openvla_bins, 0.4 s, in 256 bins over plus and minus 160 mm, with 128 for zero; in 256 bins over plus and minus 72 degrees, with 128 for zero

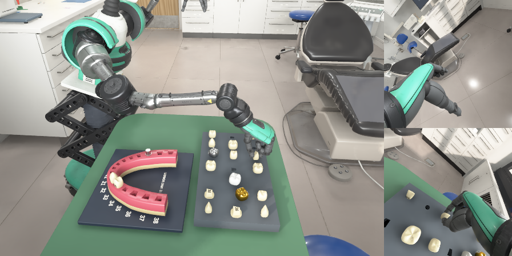R 197 79 859, 0 84 55, 100 5 -7, 3, tips 15 32 124, 16 57 126, 7 43 72, -10 40 63, -21 40 57. L 9 -639 1531, 1 84 55, -99 -5 10, 96, tips 15 12 123, 21 -106 124, 4 -106 125, -13 -107 122, -28 -104 102. Base. Camera 584, -1 -84 -55

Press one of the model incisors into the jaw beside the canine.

128 121 123 128 128 128 0 128 129 129 128 127 128 128 128 125 128 128 124 128 129 126 128 128 128 128 128 128 255 128 128 128 128 128 128 128 128 128 128 128 128 128 128 128 128 128 128
